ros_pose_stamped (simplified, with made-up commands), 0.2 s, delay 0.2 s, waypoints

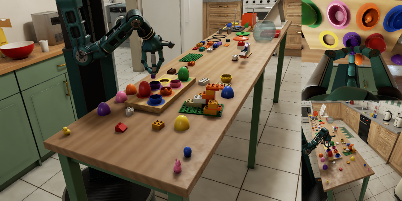R 89 311 106, 0 0 -100, 50 -86 0, 10, tips 0 -10 152, 13 8 153, -13 8 152. Base. Camera 1240 278 487, -91 1 -41, 4 100 -8
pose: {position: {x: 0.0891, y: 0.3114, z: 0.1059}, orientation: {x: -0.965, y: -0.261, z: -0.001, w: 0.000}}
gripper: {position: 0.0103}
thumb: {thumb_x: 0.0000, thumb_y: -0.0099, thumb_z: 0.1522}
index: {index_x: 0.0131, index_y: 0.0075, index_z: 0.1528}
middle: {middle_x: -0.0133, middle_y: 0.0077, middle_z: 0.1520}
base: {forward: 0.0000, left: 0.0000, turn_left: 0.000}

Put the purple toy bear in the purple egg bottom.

pose: {position: {x: 0.0892, y: 0.3133, z: 0.0727}, orientation: {x: -0.966, y: -0.260, z: -0.001, w: 0.000}}
gripper: {position: 0.0000}
thumb: {thumb_x: 0.0000, thumb_y: -0.0067, thumb_z: 0.1510}
index: {index_x: 0.0091, index_y: 0.0054, index_z: 0.1508}
middle: {middle_x: -0.0102, middle_y: 0.0059, middle_z: 0.1504}
base: {forward: -0.0002, left: 0.0000, turn_left: 0.000}
